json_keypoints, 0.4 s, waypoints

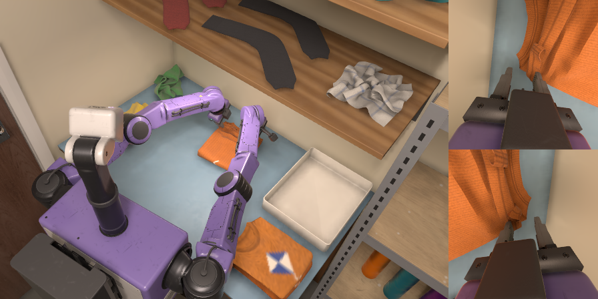R 762 -64 53, 45 0 -89, 89 0 45, 46. L 765 101 54, 45 0 -89, -89 0 -45, 46. Base. Camera -226 -435 1189, 57 30 -76, 51 -86 4
{"right": {"points": [708.1, -64.0, 159.9, 732.2, -64.1, 37.8, 791.4, -64.1, 67.4]}, "left": {"points": [710.7, 100.9, 161.1, 735.4, 101.1, 39.1, 794.2, 101.1, 68.8]}, "base": [0.0, 0.0, 0.000]}

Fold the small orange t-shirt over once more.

{"right": {"points": [708.1, -64.1, 166.6, 732.5, -64.5, 44.5, 791.6, -64.5, 74.3]}, "left": {"points": [714.2, 101.0, 188.6, 737.2, 101.2, 66.3, 796.3, 101.2, 95.2]}}
